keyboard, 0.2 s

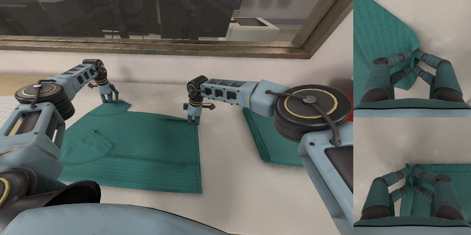R 85 495 387, 0 100 0, -6 0 -100, 0, tips 19 -10 126, 19 6 125, -19 8 126, -19 -7 125. L -390 495 541, 0 100 0, 6 0 100, 0, tips 19 10 126, 19 -6 125, -19 -8 126, -19 8 126. Base. Head 15 50. Camera 509, 0 77 64, 100 0 0

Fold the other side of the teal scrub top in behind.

R> s2 thumb 0 -7 4 index 0 9 8 middle 0 10 7 ring 0 -10 7 L> a1 s2 thumb 0 7 5 index 0 -10 7 middle 0 -10 7 ring 0 10 7
